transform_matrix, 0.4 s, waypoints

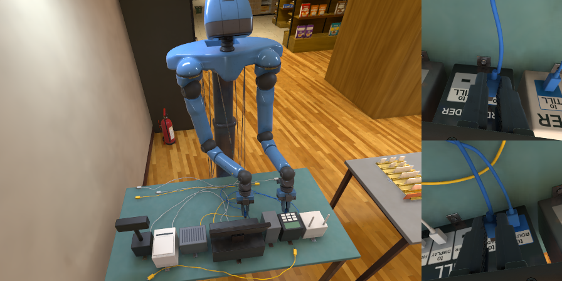R 546 -15 83, 37 -5 -93, 15 99 1, 14. L 567 214 84, 37 -4 -93, 14 99 1, 14. Base. Camera 1195 -257 1195, -76 8 -64, 15 99 -5
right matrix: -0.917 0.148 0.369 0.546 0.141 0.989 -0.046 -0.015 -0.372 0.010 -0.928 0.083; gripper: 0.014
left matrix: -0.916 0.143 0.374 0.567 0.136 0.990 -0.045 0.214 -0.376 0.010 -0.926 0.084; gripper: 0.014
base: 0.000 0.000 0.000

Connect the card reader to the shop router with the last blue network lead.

right matrix: -0.915 0.158 0.372 0.546 0.147 0.987 -0.057 -0.010 -0.377 0.003 -0.926 0.083; gripper: 0.000
left matrix: -0.918 0.138 0.370 0.567 0.128 0.990 -0.052 0.220 -0.374 0.000 -0.927 0.082; gripper: 0.000
base: 0.004 0.090 0.079
